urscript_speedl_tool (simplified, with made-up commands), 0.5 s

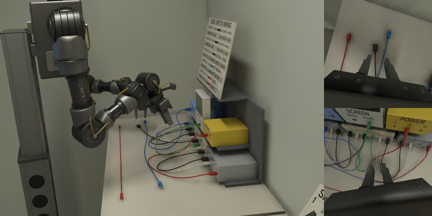R 4 499 1425, 36 91 21, 52 0 -85, 21. L -144 605 1843, -6 91 42, 99 0 15, 37. Base. Camera 1486, -1 29 96, 100 5 0

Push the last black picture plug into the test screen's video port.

right: speedl(in_tool([0.000, 0.000, 0.000, 0.00, 0.00, 0.00]), a=5)
right: rq_move(207)
left: speedl(in_tool([0.033, -0.021, 0.075, 0.14, 0.00, -0.30]), a=5)
left: rq_move(181)
set_base([0.000, 0.000, 0.000])
